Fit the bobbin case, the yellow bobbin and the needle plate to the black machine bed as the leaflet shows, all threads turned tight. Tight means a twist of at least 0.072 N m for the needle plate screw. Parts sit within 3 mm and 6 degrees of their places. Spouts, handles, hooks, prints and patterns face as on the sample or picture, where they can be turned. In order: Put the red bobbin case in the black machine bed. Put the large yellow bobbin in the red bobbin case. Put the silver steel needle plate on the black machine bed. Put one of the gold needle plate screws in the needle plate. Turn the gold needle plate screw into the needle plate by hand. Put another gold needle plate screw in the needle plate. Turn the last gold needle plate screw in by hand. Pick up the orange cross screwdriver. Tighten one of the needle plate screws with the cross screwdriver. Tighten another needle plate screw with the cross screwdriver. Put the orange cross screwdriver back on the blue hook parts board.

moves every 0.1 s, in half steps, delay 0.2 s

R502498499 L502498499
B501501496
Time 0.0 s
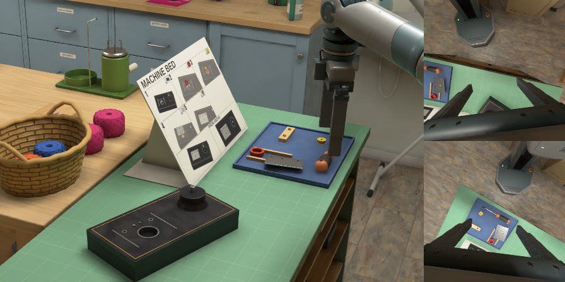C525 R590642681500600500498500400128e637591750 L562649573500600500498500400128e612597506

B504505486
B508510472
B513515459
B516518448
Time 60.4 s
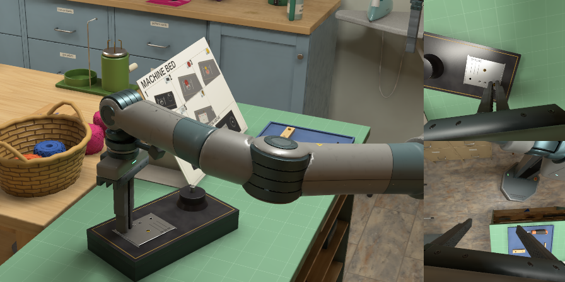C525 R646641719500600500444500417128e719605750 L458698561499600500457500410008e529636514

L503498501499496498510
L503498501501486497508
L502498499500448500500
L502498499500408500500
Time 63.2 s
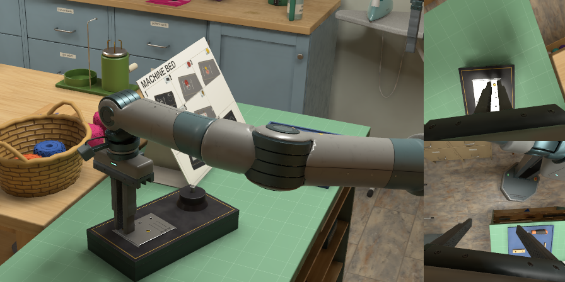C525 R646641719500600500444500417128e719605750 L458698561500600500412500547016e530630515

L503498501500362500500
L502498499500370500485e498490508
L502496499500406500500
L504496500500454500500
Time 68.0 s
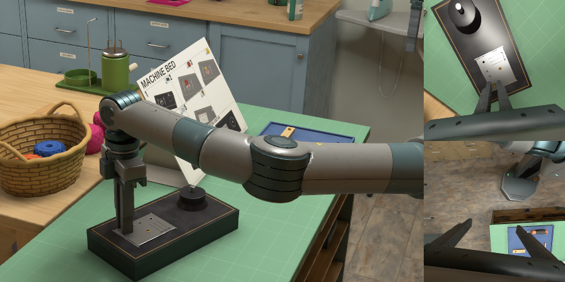C525 R646641719500600500444500417128e719605750 L458699561500600500565500424016e529635515

L503498501500362500500e502492503
L503498501501362502500
L503498501500362500500
L503498498500362500500
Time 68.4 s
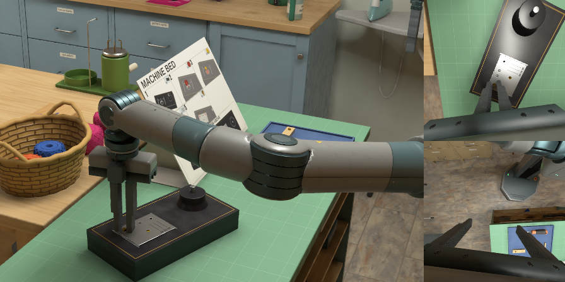C525 R646641719500600500444500417128e719605750 L458698561500600500600500496016e529634515

L502498499500362500500
L502498499500362500500e500492504
L503496501500362500500
L503496501498362501500
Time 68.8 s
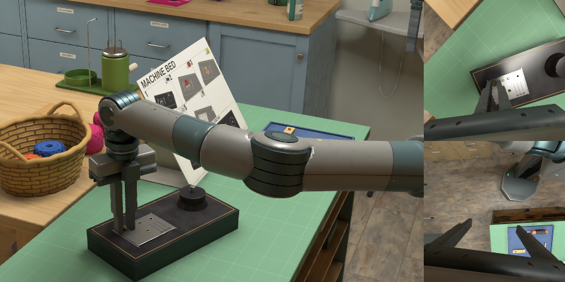C525 R646641719500600500444500417128e719605750 L458698561500600500571500571016e530634515

L503496501498362501500
L502498499500362500500e500494504
L502498499500362500500
L502498499500362500500
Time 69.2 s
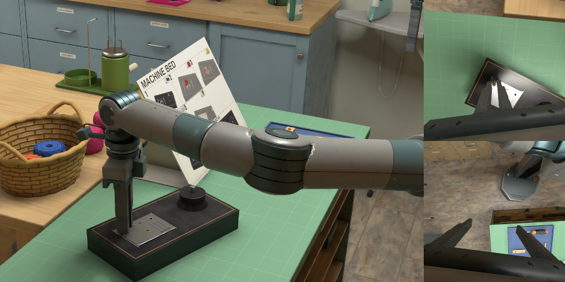C525 R646641719500600500444500417128e719605750 L458698562500600500496500600016e530632515

L503498498500362500500e499492505
L502498499500362500500
L503496501500362500500
L503498501500362500500
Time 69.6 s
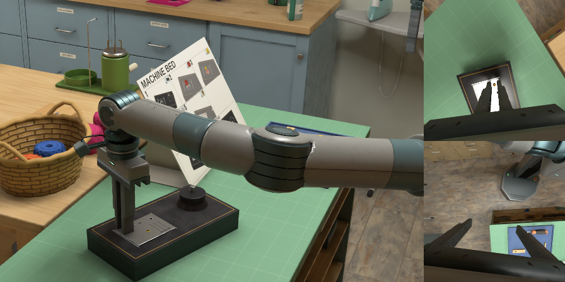C525 R646641719500600500444500417128e719605750 L458698561500600500424500565016e530631515

L503496501500362500500e500488507
L502498499500362500500
L502496499500368500485
L503498498500404500500
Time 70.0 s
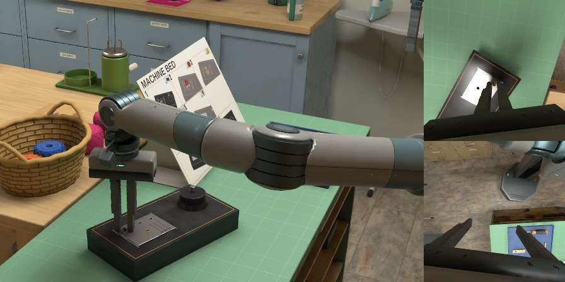C525 R646641719500600500444500417128e719605750 L458698561500600501401500488016e530629515

L503498501500454500500
L503498501500526500500
L503498501500584500500
L503498501500622500500
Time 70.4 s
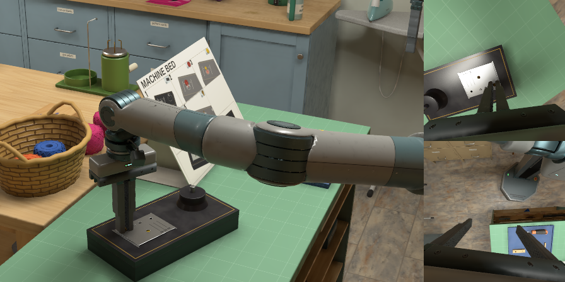C525 R646641719500600500444500417128e719605750 L458698561500600500419500442008e530629515

L503498501500634500500e497504506
L503498501500638500500
L503498501500638500500
L503498501500640500500
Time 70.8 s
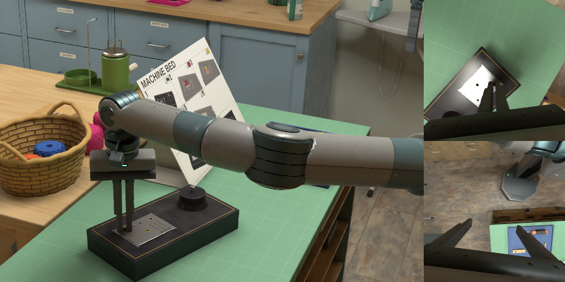C525 R646641719500600500444500417128e719605750 L458698561500600500400500507008e530630516

L504498500500640500500
L504498500500640500500e498506501
L504498500500640500500
L504498500500638500500
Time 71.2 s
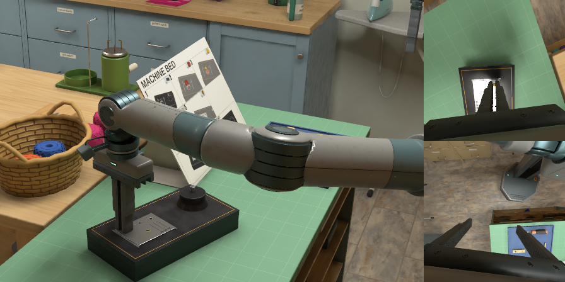C525 R646641719500600500444500417128e719605750 L458698561500600500438500579008e530632515

L504498500502638499500
L504498500502638499500e498504504
L504498500502640499500
L504498500500640500500
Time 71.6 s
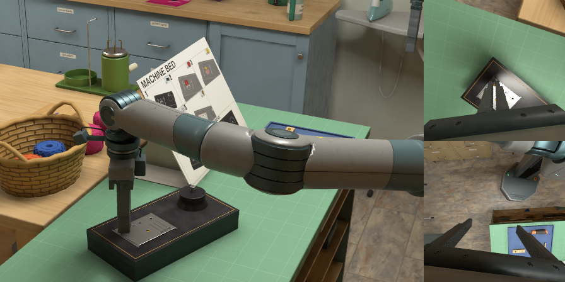C525 R646641719500600500444500417128e719605750 L458698561500600500516500599008e530633515

L504498500500640500500
L504498500500640500500
L503498501500638500500e497500506
L503498501500638500500
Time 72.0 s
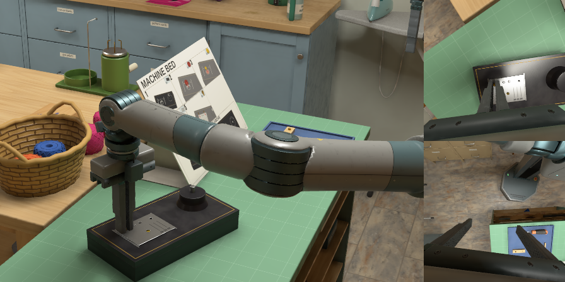C525 R646641719500600500444500417128e719605750 L458698561500600500584500554008e530634514

L503498501500640500500
L503498501500640500500
L504498500500640500500
L504498500500638500500
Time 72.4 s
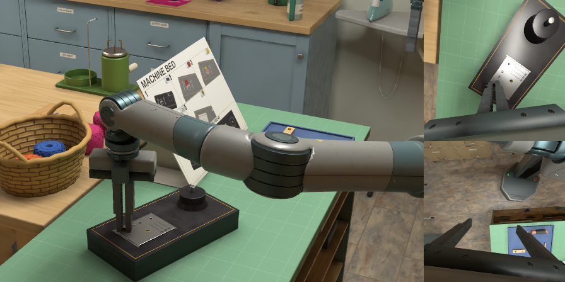C525 R646641719500600500444500417128e719605750 L458698561500600500597500474008e530635515

L504498500500638500500e495500507
L503498501500640500500
L503498501500640500500
L503498501500640500500
